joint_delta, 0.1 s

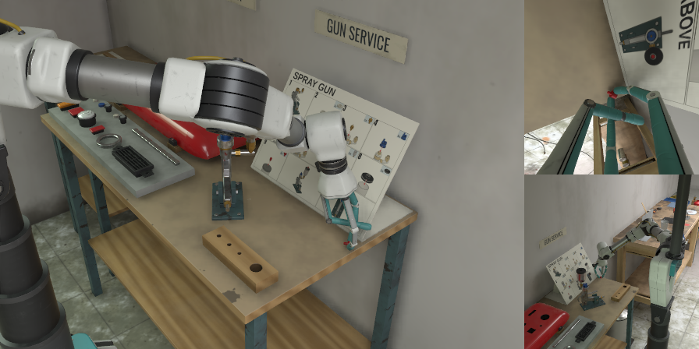R joints 87 52 -123 86 74 -54 93, 625 -454 12, 15 -17 -97, 64 -73 23, 39, tips 0 54 154, 11 5 200, -11 5 200. Torso joints 472. Base. Camera -129 -1076 814, 53 65 -54, 78 -63 0

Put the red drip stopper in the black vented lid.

R532535504575467474532485t500500500i489498497m511498497 B500500500
